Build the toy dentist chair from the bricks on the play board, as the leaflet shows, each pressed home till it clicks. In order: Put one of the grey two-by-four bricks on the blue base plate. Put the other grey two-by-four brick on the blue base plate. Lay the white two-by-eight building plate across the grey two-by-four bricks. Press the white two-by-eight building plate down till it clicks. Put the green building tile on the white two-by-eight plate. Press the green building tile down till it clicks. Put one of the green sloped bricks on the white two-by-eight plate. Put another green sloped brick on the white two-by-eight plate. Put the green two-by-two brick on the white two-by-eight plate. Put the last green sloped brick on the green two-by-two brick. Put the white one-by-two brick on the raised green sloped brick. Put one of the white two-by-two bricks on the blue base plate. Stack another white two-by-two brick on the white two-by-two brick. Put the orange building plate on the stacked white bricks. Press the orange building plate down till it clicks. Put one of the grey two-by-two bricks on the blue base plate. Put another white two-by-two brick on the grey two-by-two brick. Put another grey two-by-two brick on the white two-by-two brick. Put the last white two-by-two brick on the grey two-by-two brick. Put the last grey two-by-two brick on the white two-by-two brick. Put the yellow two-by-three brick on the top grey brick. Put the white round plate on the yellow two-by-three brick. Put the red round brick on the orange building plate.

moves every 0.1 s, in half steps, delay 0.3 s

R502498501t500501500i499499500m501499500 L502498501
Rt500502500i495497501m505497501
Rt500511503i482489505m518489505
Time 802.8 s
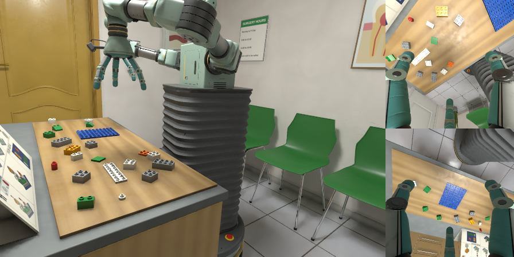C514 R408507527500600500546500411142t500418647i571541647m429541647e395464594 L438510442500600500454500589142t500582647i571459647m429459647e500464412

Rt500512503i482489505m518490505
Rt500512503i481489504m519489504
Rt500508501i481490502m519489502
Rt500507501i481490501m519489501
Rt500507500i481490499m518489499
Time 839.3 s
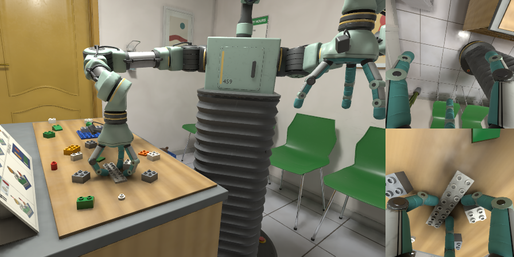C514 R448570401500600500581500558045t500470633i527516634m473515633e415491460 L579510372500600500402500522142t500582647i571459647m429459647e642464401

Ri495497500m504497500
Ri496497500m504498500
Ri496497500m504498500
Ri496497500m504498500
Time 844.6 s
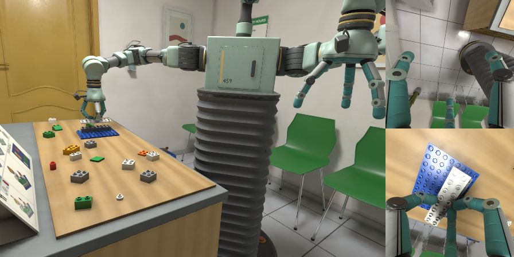C514 R389556505500600501444499583023t500466635i514508630m495507632e424478563 L579510372500600500402500522142t500582647i571459647m429459647e642464401

R502510501
R502506501
hold
hold
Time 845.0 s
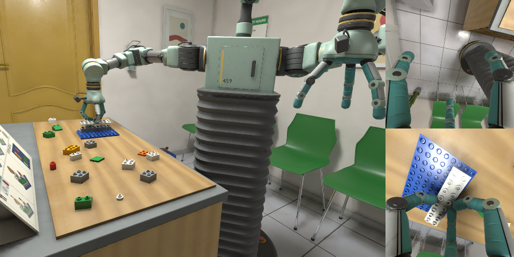C514 R388559507500600501443499582023t500466635i514508630m495507632e425479563 L579510372500600500402500522142t500582647i571459647m429459647e642464401

R503498500
hold
hold
hold
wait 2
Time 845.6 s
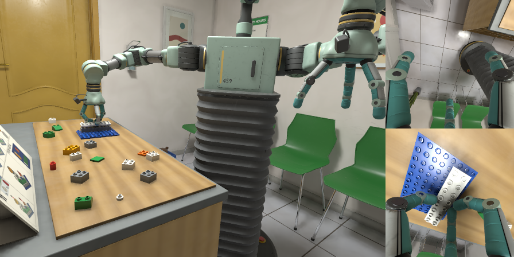C514 R388560507500600501443499582023t500466635i514508630m495507632e425479563 L579510372500600500402500522142t500582647i571459647m429459647e642464401

hold
R504496501
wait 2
R502496501
Re498510499
hold
R501500506492500494500
R499506514477502481500
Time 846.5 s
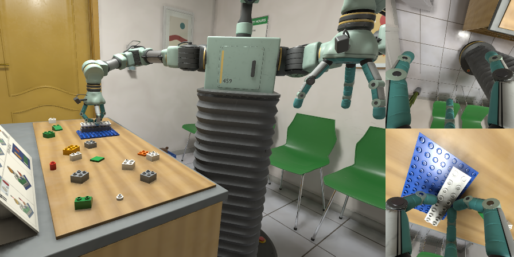C514 R388560507500600501443499582023t500466635i514508630m495507632e425479563 L579510372500600500402500522142t500582647i571459647m429459647e642464401

R496510517469504475500
R497508513
R499504504488500493500
R502502501
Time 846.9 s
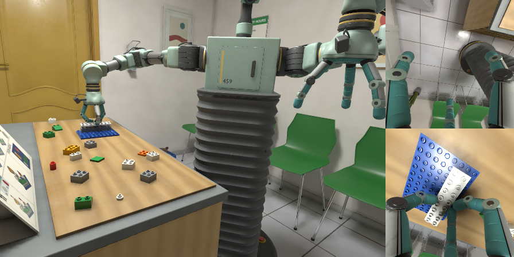C514 R388560508506600494443509582023t500466635i514508630m495507632e426481564 L579510372500600500402500522142t500582647i571459647m429459647e642464401

R502502501
R502504501
hold
R502502501
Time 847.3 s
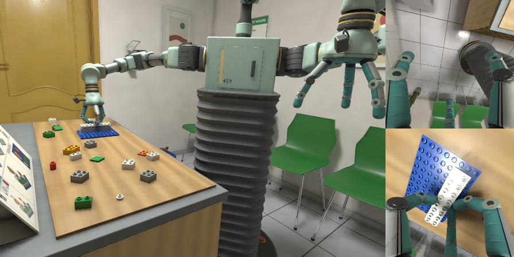C514 R388562509512598486444518581023t500466635i514508630m495507632e427484566 L579510372500600500402500522142t500582647i571459647m429459647e642464401

hold
R502502501
hold
hold
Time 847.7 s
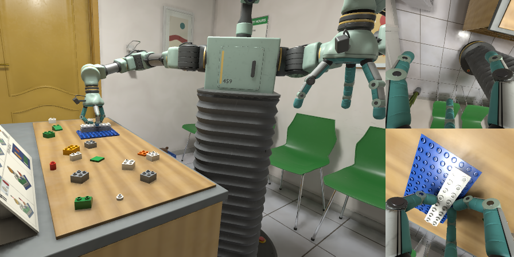C514 R388563509511598486444518581023t500466635i514508630m495507631e427484566 L579510372500600500402500522142t500582647i571459647m429459647e642464401

R502498501
R502494501
R502494501500500500500
R500494503498500499500
R500498503
R502500501498500499500
R502502501
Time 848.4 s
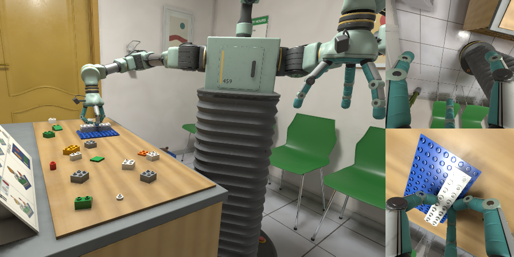C514 R387563509512598486444518581023t500466635i514508630m496507631e427484566 L579510372500600500402500522142t500582647i571459647m429459647e642464401

R502502501
hold
hold
R502502501
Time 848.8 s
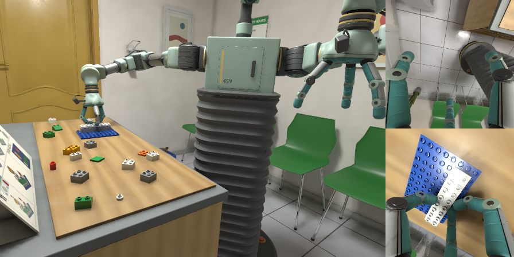C514 R387563509512598485445520581023t500466635i514508630m496507631e427485566 L579510372500600500402500522142t500582647i571459647m429459647e642464401

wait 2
R502500501i501501500m500497499
R502498501t500504498i506504501m491502501
Rt500502499i512507502m481508502
R502496501t500502498i513507502m478509502
R503486503m481508501
R503476503m490504500
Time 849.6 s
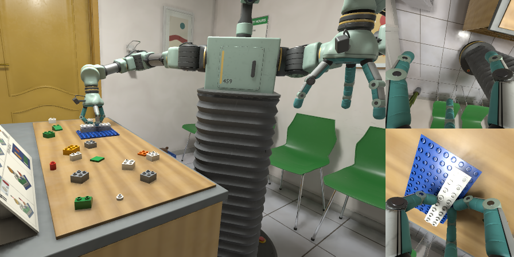C514 R387563509513598484445520581024t500466634i515509630m495508631e427485566 L579510372500600500402500522142t500582647i571459647m429459647e642464401

R503476503m496501500
hold
hold
hold
